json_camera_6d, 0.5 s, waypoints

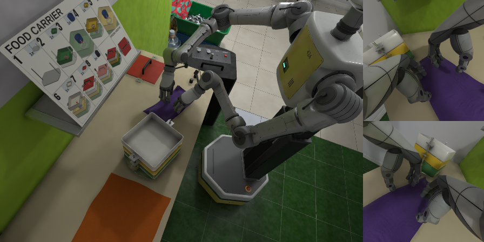R -68 -139 1222, 2 62 79, -33 75 -58, 48, tips 13 19 134, 25 83 136, 7 83 135, -12 84 131. L -3 -88 1199, -26 42 87, 77 -45 45, 48, tips 13 -19 134, 25 -83 135, 6 -83 135, -12 -83 132. Base. Camera 1817, 14 -54 -83
{"right": {"position": [-0.068, -0.139, 1.222], "rotation": [0.945, 0.246, -0.214, -0.325, 0.748, -0.579], "gripper": 0.048, "thumb": [0.013, 0.019, 0.134], "index": [0.025, 0.083, 0.136], "middle": [0.007, 0.083, 0.135], "ring": [-0.012, 0.084, 0.131]}, "left": {"position": [-0.003, -0.088, 1.199], "rotation": [-0.580, -0.787, 0.210, 0.772, -0.447, 0.452], "gripper": 0.048, "thumb": [0.013, -0.019, 0.134], "index": [0.025, -0.083, 0.135], "middle": [0.006, -0.083, 0.135], "ring": [-0.012, -0.083, 0.132]}, "base": [0.000, 0.000, 0.000]}

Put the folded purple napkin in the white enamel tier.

{"right": {"position": [-0.082, -0.123, 1.246], "rotation": [0.945, 0.247, -0.215, -0.327, 0.754, -0.569], "gripper": 0.048, "thumb": [0.013, 0.019, 0.134], "index": [0.025, 0.082, 0.136], "middle": [0.007, 0.083, 0.135], "ring": [-0.012, 0.084, 0.132]}, "left": {"position": [-0.017, -0.072, 1.223], "rotation": [-0.578, -0.790, 0.205, 0.772, -0.448, 0.451], "gripper": 0.048, "thumb": [0.013, -0.019, 0.134], "index": [0.025, -0.083, 0.135], "middle": [0.006, -0.083, 0.135], "ring": [-0.012, -0.084, 0.132]}, "base": [0.000, 0.000, 0.000]}
